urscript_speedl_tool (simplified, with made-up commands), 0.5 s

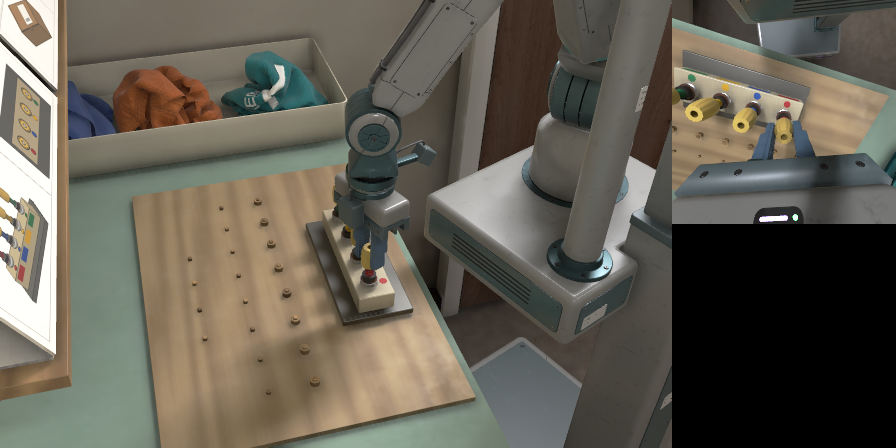R 49 758 863, 1 100 0, 59 -1 -81, 24. Base. Camera 867, 0 63 78, 100 0 0

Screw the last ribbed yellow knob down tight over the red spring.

speedl(in_tool([0.001, 0.000, 0.001, 0.00, 0.00, 0.06]), a=5)
rq_move(164)
set_base([0.000, 0.000, 0.000])
